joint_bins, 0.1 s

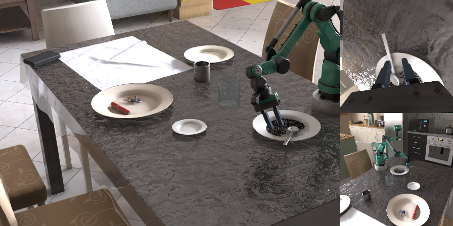R joints -6 35 136 26 99 142, 316 111 66, -20 41 -89, 68 -59 -43, 23. Camera 1202 1375 884, -35 -82 -45, -91 41 -5

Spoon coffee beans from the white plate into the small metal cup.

117 121 125 116 120 138 80
